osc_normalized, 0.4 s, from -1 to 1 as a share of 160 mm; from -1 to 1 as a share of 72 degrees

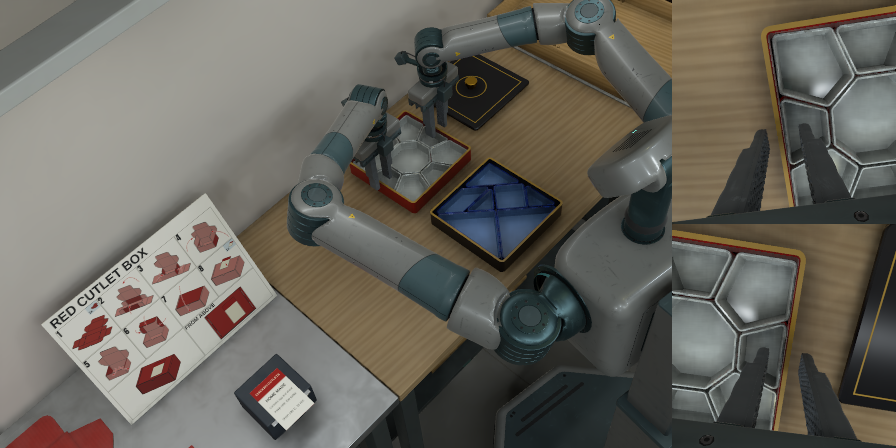R 714 -67 938, 0 0 -100, 19 -98 0, 33. L 674 134 937, 0 0 -100, 19 -98 0, 33. Base. Camera -387 722 2419, 55 -23 -80, -56 -81 -15

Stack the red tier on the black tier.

[0.001, 0.002, -0.056, 0.000, 0.000, 0.000, 0.49, 0.001, 0.004, -0.062, 0.000, 0.000, 0.000, 0.49, 0.000, 0.000, 0.000]
